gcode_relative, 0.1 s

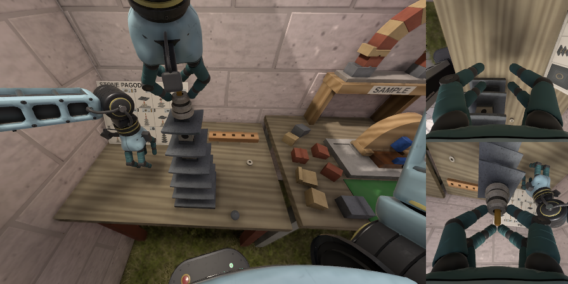R 402 -15 1126, 48 -1 -88, 2 100 -1, 28, tips 19 -22 131, 19 22 131, -19 8 127, -19 -8 127. L 473 140 849, 0 0 -100, 96 -27 0, 40, tips 18 28 131, 19 -28 131, -19 -28 131, -19 28 131. Base. Camera 131 -18 1252, 66 -16 -73, -23 -97 0

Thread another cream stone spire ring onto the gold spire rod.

T1 G91 G1 X0.0 Y0.0 Z0.0 A0.0 B0.0 C0.0 S12.6
